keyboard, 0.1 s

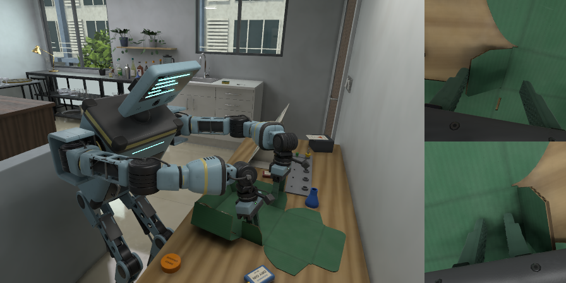R 157 597 733, 23 96 -14, -52 0 -85, 25. L 273 556 915, -3 100 -7, -53 -8 -84, 71. Base. Camera 614, 1 35 94, 100 -2 0

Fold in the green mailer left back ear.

L> d4 f9 w7 k1 j1 x11
